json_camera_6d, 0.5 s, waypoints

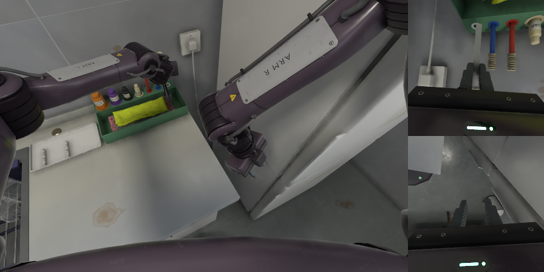R 157 95 574, 47 54 70, 57 -79 22, 32. L -160 -257 757, -16 -33 93, -98 15 -11, 11. Base. Camera 657, 0 -56 -83
{"right": {"position": [0.157, 0.095, 0.574], "rotation": [-0.673, -0.295, 0.678, 0.572, -0.789, 0.225], "gripper": 0.032}, "left": {"position": [-0.160, -0.257, 0.757], "rotation": [0.102, 0.933, 0.346, -0.982, 0.149, -0.112], "gripper": 0.011}, "base": [0.000, 0.000, 0.000]}

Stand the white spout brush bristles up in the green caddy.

{"right": {"position": [0.157, 0.095, 0.574], "rotation": [-0.673, -0.295, 0.678, 0.572, -0.789, 0.224], "gripper": 0.032}, "left": {"position": [-0.164, -0.285, 0.792], "rotation": [0.109, 0.926, 0.361, -0.981, 0.158, -0.109], "gripper": 0.008}, "base": [0.000, 0.000, 0.000]}
